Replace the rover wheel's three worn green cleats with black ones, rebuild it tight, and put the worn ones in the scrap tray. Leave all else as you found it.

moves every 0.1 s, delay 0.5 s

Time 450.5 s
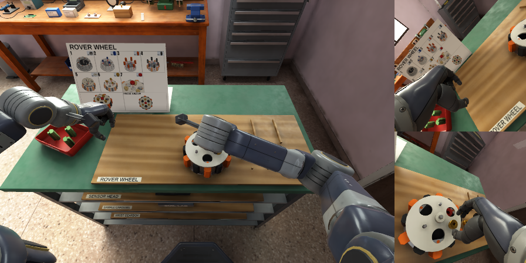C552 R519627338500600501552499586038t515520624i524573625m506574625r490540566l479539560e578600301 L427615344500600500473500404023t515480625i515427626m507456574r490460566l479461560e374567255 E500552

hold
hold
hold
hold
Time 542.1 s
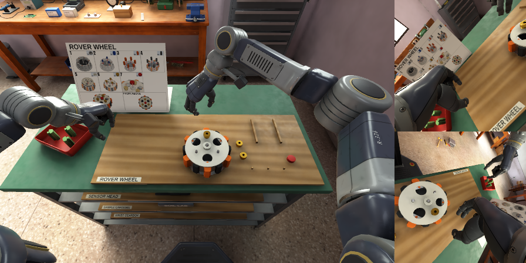C552 R505611366512597520411520459038t515520624i524573625m506573625r490540566l479539560e575561316 L427614344500600500473500404023t515480625i515427626m507456574r490460566l479461560e373567255 E500552

R505493491495494503500
R504494492497496503500
R503495494498497502500
R502497496498498501500
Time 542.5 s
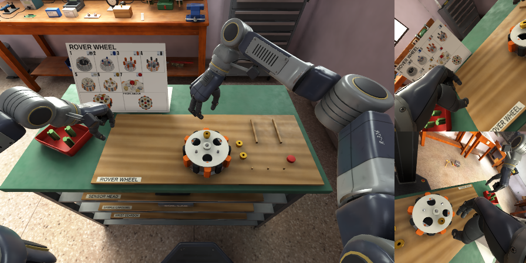C552 R508607359505600507417508444038t515520624i524573625m506573625r490540566l479539560e575561316 L427615344500600500473500404023t515480625i515427626m507456574r490460566l479461560e373567255 E500552

hold
hold
R501505499500496500500
R501512499500490500500
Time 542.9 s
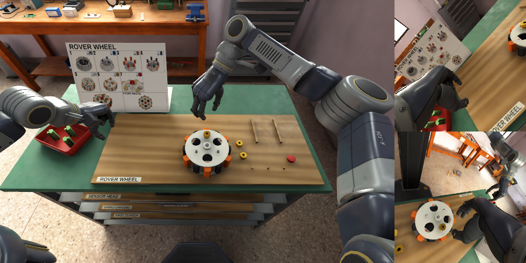C552 R509604355500600501422501438038t515520624i524573625m506573625r490540566l479539560e576561316 L427614344500600500473500404023t515480625i515427626m507456574r490460566l479461560e373567255 E500552

R501524499500481499500
R500534499501473499500e466508507
R500539499501470500500e463506506
R500537499500471500500
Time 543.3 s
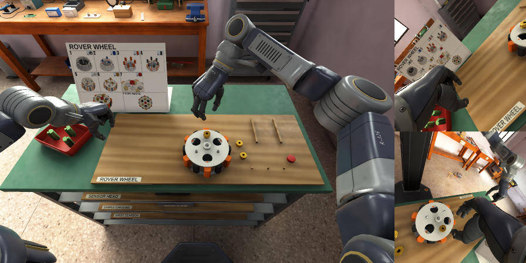C552 R509605355500600500424499435038t515520624i524573625m506573625r490540566l479539560e575562317 L427614344500600500473500404023t515480625i515427626m507456574r490460566l479461560e373567255 E500552

R501526498500479500500
R501514498501488500500
R502507498501494500500
R502503498500497500500
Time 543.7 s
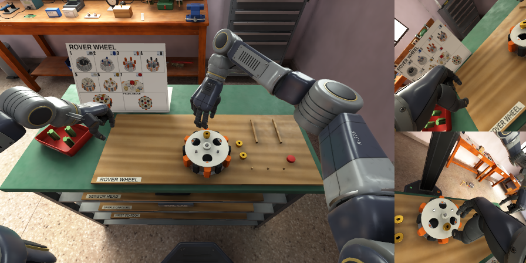C552 R509617355500600500448500415038t515520624i524573625m506573625r490540566l479539560e566565318 L427615344500600500473500404023t515480625i515427626m506456574r490460566l479461560e373567255 E500552

hold
hold
R500499499
hold
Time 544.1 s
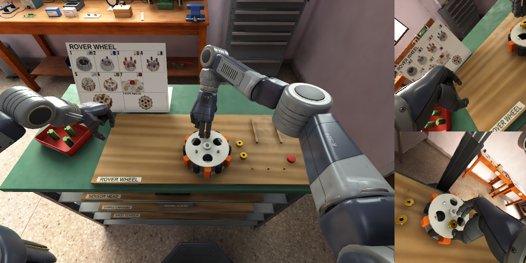C552 R509627355500600500473500404038t515520624i524573625m506573625r490540566l479539560e555567319 L427615344500600500473500404023t515480625i515427626m506456574r490460566l479461560e374567255 E500552

hold
R501505499t500504500i500496500m500496500
R501511499i500498500m500498500
R501513498t501511498i499495499m500495499r500501498l500500498
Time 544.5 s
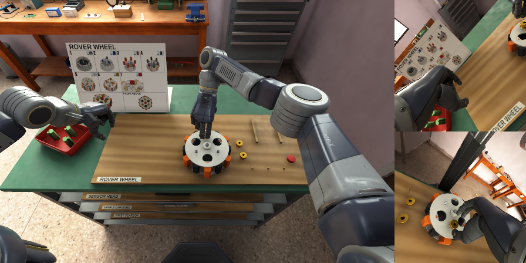C552 R509627355500600500474500403038t515520624i524573625m506573625r490540566l479539560e553568319 L427615344500600500473500404023t515480625i515427626m507456574r490460566l479461560e373567255 E500552

R501511498t500505500i500495500m500494500r500501500l500500499
R501507499t500508500m500490500r500500501l500500501
R501503499t499496501i500497501m500496501r500500501l500500501
Ri500495500m500496500
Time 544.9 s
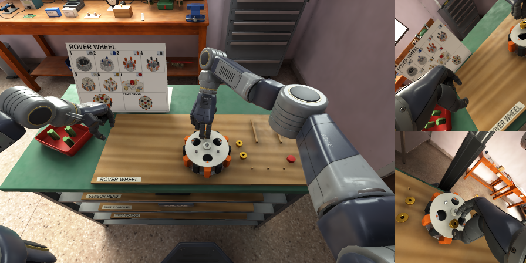C552 R509629355500600500475500403034t515522624i524571625m506572625r490540566l479539560e553568319 L427614344500600500473500404023t515480625i515427626m507456574r490460566l479461560e373567255 E500552

R501500498t500502499i500499499m500498499
Rt501513497i499496498m500494497r500500498l500500499
Rt502521494i499492497m500491496r500500497l501500497
Rt502523493i498490497m499489495
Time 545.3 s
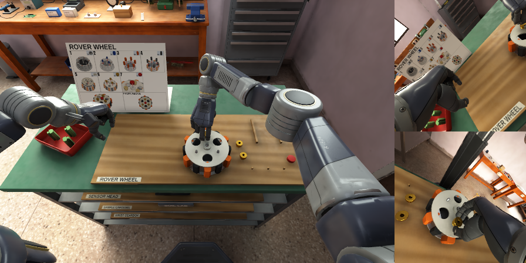C552 R509633355500600500474500403022t516528624i524566625m506564625r490540566l479539559e551571319 L427615344500600500473500404023t515480625i515427626m507456574r490460566l479461560e373567255 E500552

Rt501521493r500500497l501501497
Rt500514496i499494498m500492497r500500497l501500497
Rl500500498
R501499498500504500500r500500497l500500498
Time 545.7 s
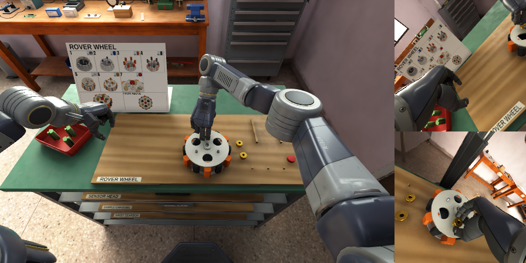C552 R509633355500600500474500403020t515528624i523564625m506563625r490540565l479539559e551571319 L427615344500600500473500404023t515480625i515427626m507456574r490460566l479461560e373567255 E500552

R501500499501525500500l500500498
R501500499501547500500e556511493
R501500499500557501500t501516495i499493498m499491496r500501498l500501498
R501500499500558501500t501519494i499492498m499490496e563514479
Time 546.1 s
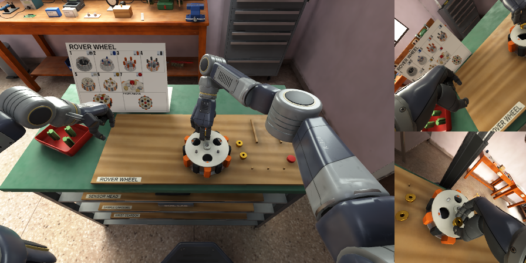C552 R509633355500600500474500403019t515529624i523563625m506563625r490540561l479539555e551571319 L427615344500600500473500404023t515480625i515427626m507456574r490460566l479461560e373567255 E500552

R501499499500557501500t502521493i498491497m499489495
R500499499500555501500r499501499l500501499e547506475
R500499499500549501500r499501499
R500499499500542501500i499492498l500501499
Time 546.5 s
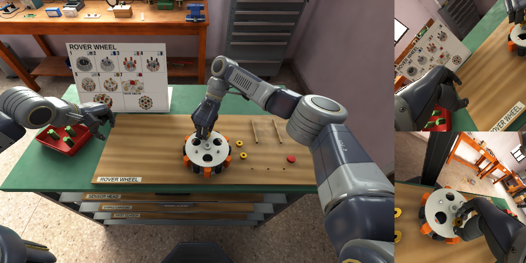C552 R509634355501600501433501426019t515529624i524563624m507563625r490540559l479539553e565574317 L427615344500600500473500404023t515480625i515427626m507456574r490460566l479461560e373567255 E500552

R500499499500538500500e518485492
R500499499500536500500t503521493m500489496r500501499e510486497
R500500499500535500500
R500500499500535500500
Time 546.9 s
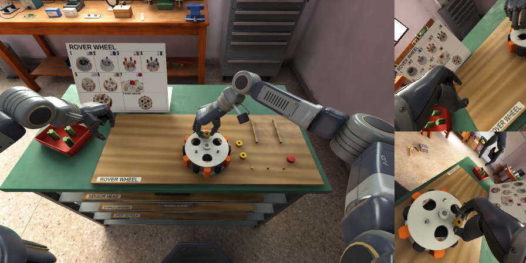C552 R509634355501600500400501501018t515529624i523563624m506563625r490541557l478541551e589578307 L426615344500600500473500404023t515480625i515427626m507456574r490460566l479461560e373567255 E500552

R500500499500536500500
R500500499500539500500
R500499499500542500500
R499500499500547500500
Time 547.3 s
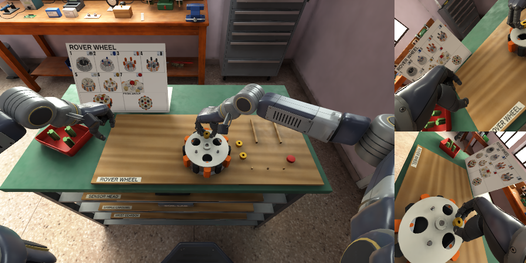C552 R509634355501600499416501555018t515529624i524562625m506563625r490542556l478542551e597574303 L427615344500600500473500404023t515480625i515427626m507456574r490460566l479461560e373567255 E500552

R499500500500553500500e457515519
R500500500500558499500
R500500500500559499500e442512518
R500499499500545499500t502511497i499497499m499494498
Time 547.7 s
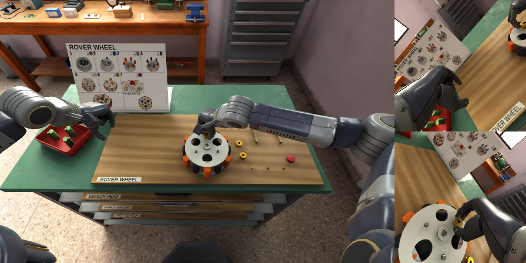C552 R509634355500600499459501591018t514529624i524562625m507563625r490543556l478542551e595574304 L427615344500600500473500404023t515480625i515427626m506456574r490460566l479461560e373567255 E500552

Rt501500500i500501500m500500501
R500500499499490499500t501498500i500502500m500501500
R501500499499463499500t501497500i500503500m501502499e533492493
R502500498499448500500t501497500i500504500m500503499e549487487
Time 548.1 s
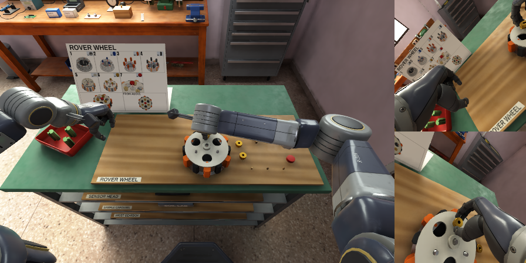C552 R509634355499600500538500593018t514529624i524562625m507563625r490543556l478542551e579582311 L426615344500600500473500404023t515480625i515427626m507456574r490460566l479461560e373567255 E500552

R502500498499443500500
R502500498500446500500t500499500m500502500e544487481
R502500498500452500500i500502500m500502500r500500503l500498504e534482485
R501500498499456500500t501500500r500499504l500499503e524476491
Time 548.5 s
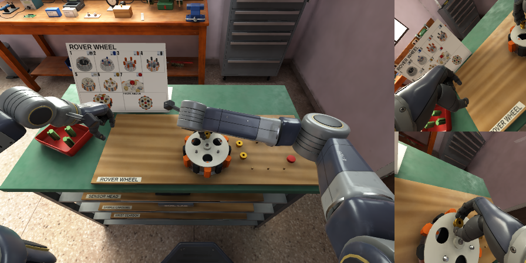C552 R509634355500600500548500588022t514527624i524563625m506565626r490543556l478542551e571583313 L427615344500600500473500404023t515480625i515427626m507456574r490460566l479461560e374567255 E500552

R501500499499460500500i500502501r500498507l501498506
R502499501500464501500r500499504l501499503
R502499501500466501500r500500504l500500502
R501498500500466501500r500500502l500500502
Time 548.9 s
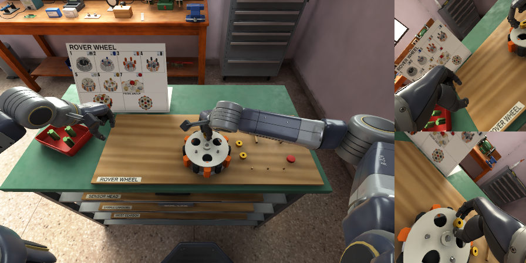C552 R508634355500600500469500595027t514525624i524567625m507568625r490543556l478542551e590578307 L426615344500600500473500404023t515480625i515427626m507456574r490460566l479461560e373567255 E500552

R500499499499465501500r500500502
R500499499500464501500r500500502e485523504
R500500499500462500500r500500502l501500502e476525508
R501501499500455500500r500499501
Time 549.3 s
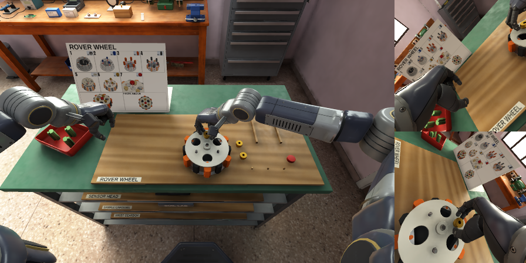C552 R509634355501600500421501562029t515525624i524569626m507569625r490541562l479539556e598570304 L427615344500600500473500404023t515480625i515427626m507456574r490460566l479461560e373567255 E500552

R501500499500447500500
R500499499500444500500
R500499499501443500500t500504500i500494500m500495500e437482527
R501500499501442499500
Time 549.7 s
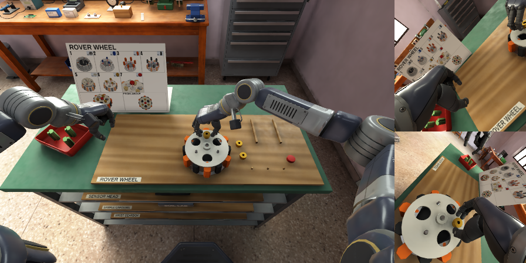C552 R509634355500600500401500513029t515525624i524569626m507569625r490541565l478539558e594576304 L427615344500600500473500404023t515480625i515427626m507456574r490460566l479461560e373567255 E500552

R501498499501447499500i500494500m500495500
R500498499500467499500t500499500i500498499m500498500
R501498499500492499500t501508498i499495498m500497498r500500499l500500499
R503499500501523499500t501517495i499492497m499494497r500500497l500500497e527503498
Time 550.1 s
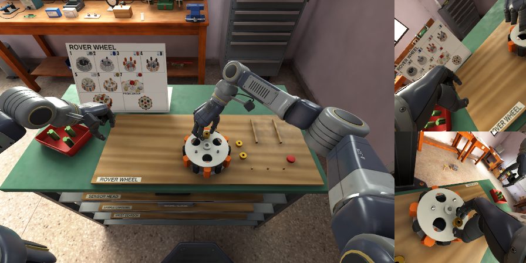C552 R509634355500600500422500438029t515525624i524569626m507569625r490540566l479539560e576579313 L427615344500600500473500404023t515480625i515427626m507456574r490460566l479461560e373567255 E500552

R503500500501548499500t502522493i498489497m499492496
R503500499500558499500r500500497l501500497e566517484
R502499498500559500500t505520494i498488496m500492497r500500497l501501498
R502499498501557500500i498487496l501501498e557512474
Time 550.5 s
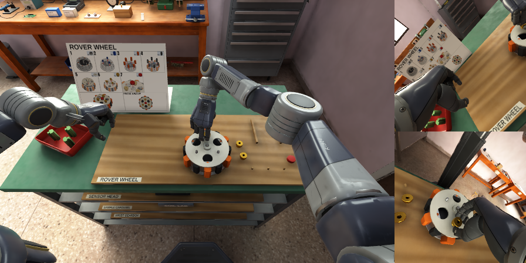C552 R509634355500600499472499404022t515527624i524564626m506563625r490540566l479539560e552572319 L427615344500600500473500404023t515480625i515427626m507456574r490460566l479461560e374567255 E500552

R501499498501554500500r500500497l500500498
R501499497500549501500l500500498
R501499497500543501500r500501497l500500498e526494485
R500499497500540501500
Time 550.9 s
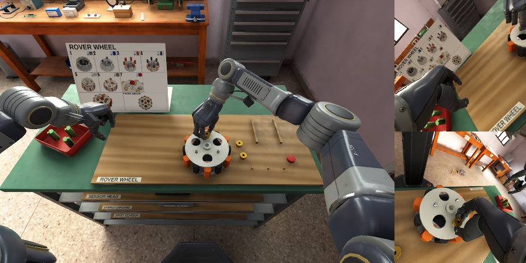C552 R509634355501600500417501444017t513530623i524563625m506561623r490540562l479539556e571577315 L427615344500600500473500404023t515480625i515427626m507456574r490460566l479461560e373567255 E500552

R500499497501538500500t506520493r500501498l500501498e511496493
R499499497501537500500
R499500497500537500500
R498500497500539500500r499501499l500501499
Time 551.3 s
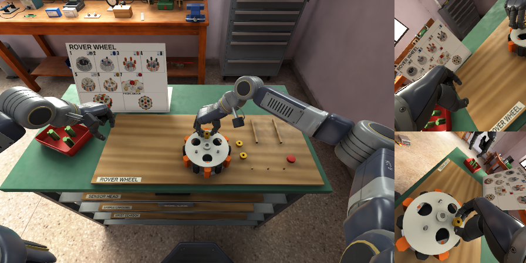C552 R509634355501600499402501518017t513530624i524563625m506561624r490540559l479540554e592580304 L427615344500600500473500404023t515480625i515427626m507456574r490460566l479461560e373567255 E500552

R498499497501542500500
R498499498501544500500e475513512
R497499498501550500500r500502499
R497499499501556500500e451512521
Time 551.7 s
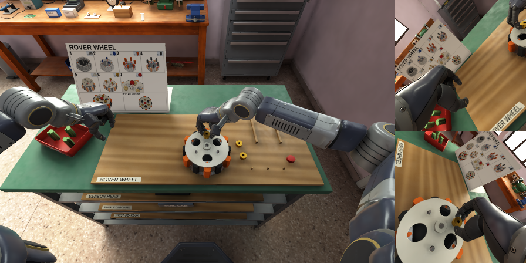C552 R509634355501600499428501569017t514530624i524563625m506561624r490541557l478541552e597578301 L426615344500600500473500404023t515480625i515427626m507456574r490460566l479461560e373567255 E500552

R497499499501558500500
R497499499501554499500t505516495i499491497m500495498e446508515
R497499500501533499500t502506499i500497499m500498499
R498499500501505500500t500499500i500501500m500501500r500499500
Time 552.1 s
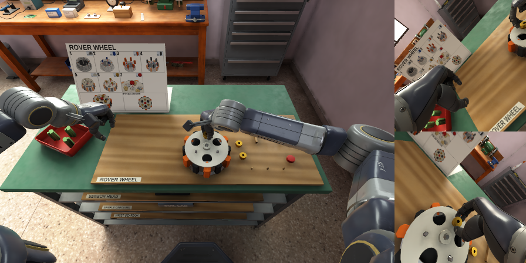C552 R509634355500600499484501599017t514530624i524563625m506561624r490542556l478542551e591583304 L426615344500600500473500404023t515480625i515427626m507456574r490460566l479461560e373567255 E500552

R498499501500475501500t501498500i500503500m500502500e522495496
R499499501500452500500t501497500i500503500m500503500
R500499499501443500500t501497500i500504500m500503500e552489484
R500499498500443501500t501498500
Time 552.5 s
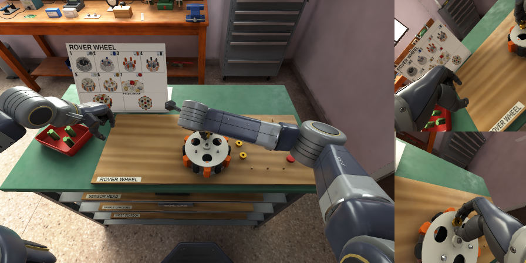C552 R509634355500600499560501580017t513530624i524563625m506561624r490543556l478542551e570588312 L427615344500600500473500404023t515480625i515427626m506456574r490460566l479461560e373567255 E500552

R501499498500448501500e540485483
R501499499501454501500i500501500m500502500r500500503l500499501e530475490
R501499499500458501500i500501500m500502501r500499503l501498505
R501498500500461501500
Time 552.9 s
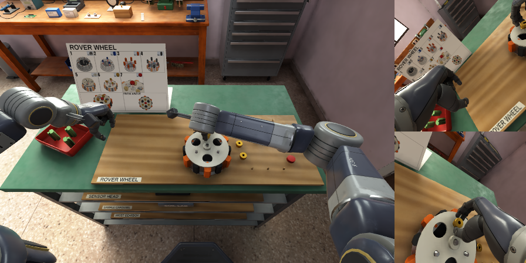C552 R509634355500600499518501598024t513526624i524566625m506564624r490542556l478542551e577586310 L427615344500600500473500404023t515480625i515427626m506456574r490460566l479461560e373567255 E500552

R501498500500464501500m500502501r500499506l500499503
R501499500500465501500t501500500r500499505l500500502
R500499500500464501500r500500504
R500499499500462501500r500500502l500500502
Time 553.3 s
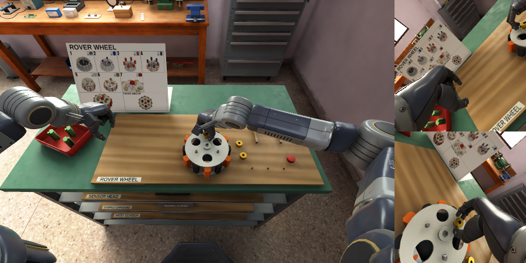C552 R509634355501600499445501584028t514525624i524568625m506567624r490542557l478541551e595578303 L426615344500600500473500404023t515480625i515427626m507456574r490460566l479461560e373567255 E500552

R500499499500460501500r500500502
R501500499500454500500l500500502
R501500499501447500500r500500502
R500500499501444500500t500500501
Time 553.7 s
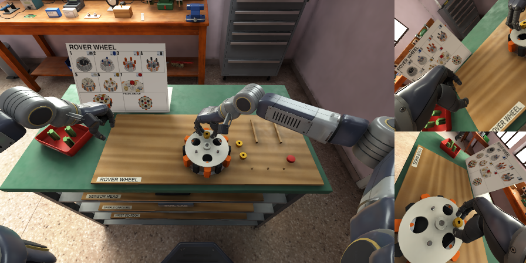C552 R509634355501600499410501543029t514525624i524569625m506569625r490541563l478540556e597575303 L427615344500600500473500404023t515480625i515427626m507456574r490460566l479461560e373567255 E500552

R500500499500442500500t500502501i500496500m500497500l501499501e436483526
R500499499500441499500t500504500i500495500m500495500
R500498499501445499500t500506500i500495500m500495500
R501498498500464499500t500505500i500495500m500495500
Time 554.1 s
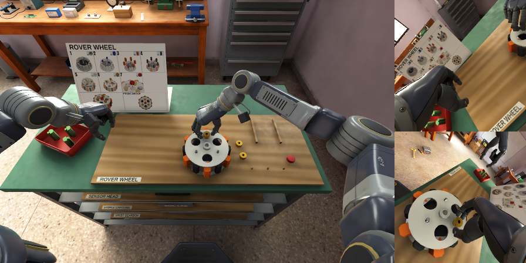C552 R509634355501600499402501478029t515525624i524569625m506569625r490541565l478540558e588580307 L427615344500600500473500404023t515480625i515427626m507456574r490460566l479461560e373567255 E500552

Rt500500499i500499500m500499500
R503499499501498499500t500508498i499495499m500497499r500500499
Rt501517495i498491497m500494497r500500497l500500498
Rt502523493i498488496m500491496l501500497
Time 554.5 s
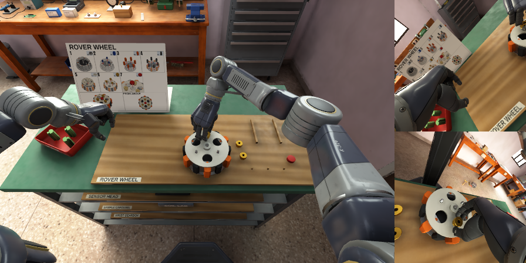C552 R509634355500600500454500411023t515527624i524565626m506565625r490541566l479539559e562574317 L427615344500600500473500404023t515480625i515427626m506456574r490460566l479461560e373567255 E500552

Rt503521493i498488496r500500497
R501499499500502500500t503522492i498486495m500490496r500500497l501501497
R502499499500522500500r500500497e525502499
R502500498501545500500t503519494i499487496m499492497r500500497l500500498
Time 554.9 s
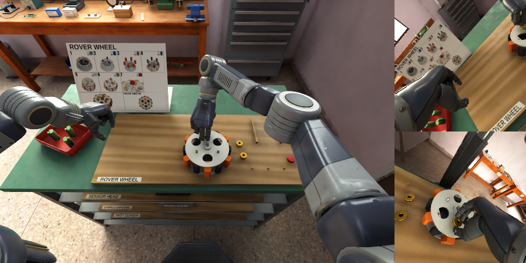C552 R509634355500600500474500403020t515529624i524565626m506562625r490541566l479539559e551572319 L427615344500600500473500404023t515480625i515427626m507456574r490460566l479461560e373567255 E500552

R503500498501556500500t504520493m499491496r500500497l500500498
R502499499500559501500t505522493i498487496l500500498e564516479
R501499499500557501500t506522493r500501497l500501498
R501499498500555501500
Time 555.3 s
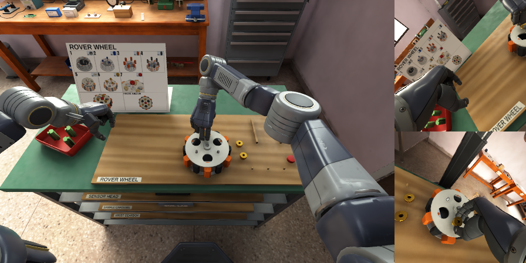C552 R509634355501600500469500405017t514531624i523564626m507561624r490540562l479539555e551572319 L427615344500600500473500404023t515480625i515427626m506456574r490460566l479461560e374567255 E500552

R501499498500550501500e538504477
R501499498500543501500t507522493r499501499l500501499
R500499498501539500500
R500499498501537500500
